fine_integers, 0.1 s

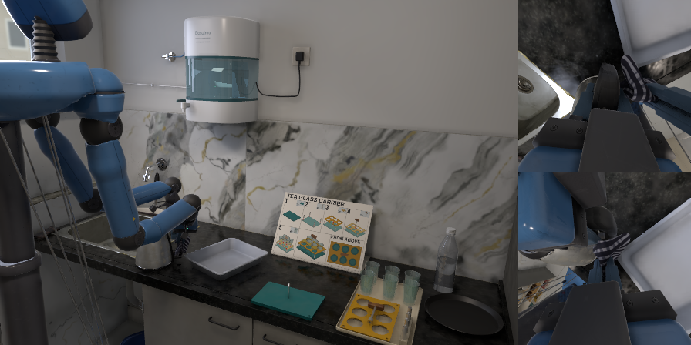R 491 -14 133, 12 50 -86, 87 -47 -15, 10. L 515 61 127, 0 0 -100, -54 -84 0, 39. Base. Camera -464 -1306 810, 72 65 -23, 67 -74 2
49136,-1445,13321,-23451,-13405,-5078,1000,51499,6080,12703,30119,-8829,46,3883,0,0,0

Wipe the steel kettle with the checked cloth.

47910,-362,13736,-22042,-14641,-6125,554,51489,6120,12687,30136,-8810,54,2884,11,8,0
